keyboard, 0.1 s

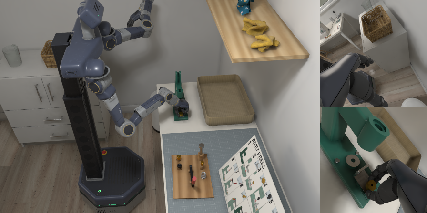R 90 1319 1456, 0 100 0, 88 0 47, 21, tips 15 28 125, 24 64 126, 6 64 126, -10 40 66, -21 39 59. L -213 1072 2180, 5 99 13, 97 -7 22, 96, tips 15 12 123, 21 -106 124, 4 -106 125, -13 -107 122, -28 -104 102. Base. Camera 1359, -2 65 76, 100 3 0

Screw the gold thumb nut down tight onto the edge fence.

R> x16 thumb 1 13 -5 index -1 -6 -2 middle -1 -6 -2 ring 0 0 -3 little 0 0 -2
